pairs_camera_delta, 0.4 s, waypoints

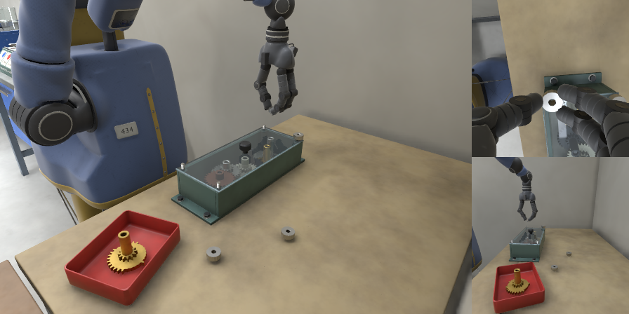R 108 -151 939, 0 88 48, 64 37 -67, 17, tips 0 -21 176, 15 18 178, -15 18 178. Base. Camera 1283, 0 -88 -48

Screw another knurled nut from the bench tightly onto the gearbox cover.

position x=-27 y=+29 z=-7 rotation rx=+0.0 ry=-26.9 rz=-14.5 grip=-15 thumb thumb_x=+0 thumb_y=+11 thumb_z=-4 index index_x=+0 index_y=-8 index_z=-2 middle middle_x=+0 middle_y=-8 middle_z=-2 | base forward=+0 left=+0 turn_left=+0.0
